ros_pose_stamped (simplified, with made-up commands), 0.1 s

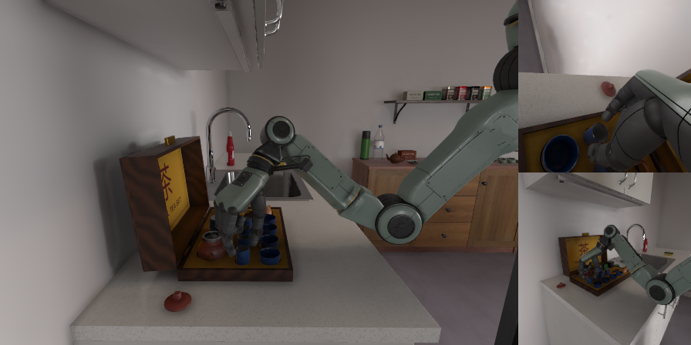R 679 50 67, 1 0 -100, 71 70 1, 25, tips 19 26 149, 20 87 150, 8 52 89, -13 49 79. Base. Camera 628 582 354, 3 -97 -23, -100 -3 0
pose: {position: {x: 0.6794, y: 0.0504, z: 0.0670}, orientation: {x: 0.384, y: 0.923, z: 0.002, w: 0.004}}
gripper: {position: 0.0245}
thumb: {thumb_x: 0.0192, thumb_y: 0.0256, thumb_z: 0.1486}
index: {index_x: 0.0197, index_y: 0.0865, index_z: 0.1496}
middle: {middle_x: 0.0083, middle_y: 0.0518, middle_z: 0.0889}
ring: {ring_x: -0.0134, ring_y: 0.0488, ring_z: 0.0790}
base: {forward: 0.0000, left: 0.0000, turn_left: 0.000}

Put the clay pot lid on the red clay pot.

pose: {position: {x: 0.6803, y: 0.0585, z: 0.0829}, orientation: {x: 0.394, y: 0.919, z: 0.001, w: 0.002}}
gripper: {position: 0.0180}
thumb: {thumb_x: 0.0192, thumb_y: 0.0300, thumb_z: 0.1486}
index: {index_x: 0.0197, index_y: 0.0825, index_z: 0.1496}
middle: {middle_x: 0.0083, middle_y: 0.0520, middle_z: 0.0894}
ring: {ring_x: -0.0134, ring_y: 0.0480, ring_z: 0.0802}
